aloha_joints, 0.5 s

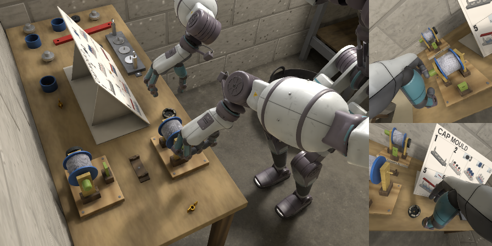R joints 81 56 -64 132 34 -93 87, 625 -195 91, 2 6 -100, 94 -34 0, 66, tips 21 15 154, 30 101 155, 6 101 155. L joints 129 42 -115 123 47 -69 95, 671 86 107, 0 0 -100, -100 -1 0, 20, tips 24 -30 134, 25 -86 135, 9 -54 93. Torso joints 423. Base. Camera 996 577 933, -32 -56 -76, -89 46 3
[2.254, 0.738, -2.013, 2.154, 0.825, -1.201, 1.654, 0.16, 0.024, -0.030, 0.134, 0.025, -0.086, 0.135, 0.009, -0.054, 0.093, 1.415, 0.973, -1.115, 2.296, 0.595, -1.631, 1.511, 0.55, 0.021, 0.015, 0.154, 0.030, 0.101, 0.155, 0.006, 0.101, 0.155, 0.423, 0.000, 0.000, 0.000]

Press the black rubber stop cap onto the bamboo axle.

[2.254, 0.739, -2.013, 2.153, 0.826, -1.199, 1.653, 0.16, 0.024, -0.030, 0.134, 0.025, -0.086, 0.135, 0.009, -0.054, 0.093, 1.434, 0.945, -1.138, 2.286, 0.584, -1.706, 1.489, 0.55, 0.021, 0.015, 0.154, 0.030, 0.101, 0.155, 0.006, 0.101, 0.155, 0.423, 0.000, 0.000, 0.000]
